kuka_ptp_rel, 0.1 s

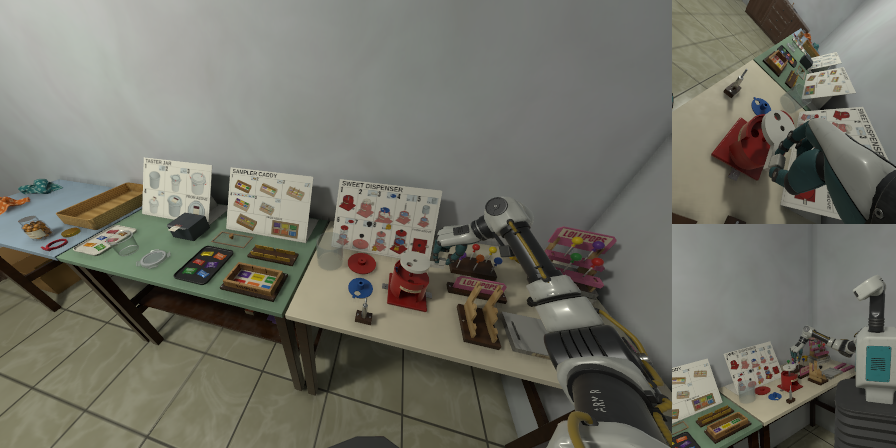R joints 29 57 81 86 -87 -62, 484 -491 179, 13 -3 -99, 54 84 5, 7, tips 19 30 125, 22 59 126, 6 45 63, -10 43 56, -22 42 51. Torso joints 364. Base. Camera 90 -30 681, 78 -22 -59, -27 -96 0

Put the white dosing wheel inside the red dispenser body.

PTP_REL {A1 -1.73, A2 0.51, A3 1.15, A4 -0.24, A5 2.00, A6 0.72}
GRIP(0.0)
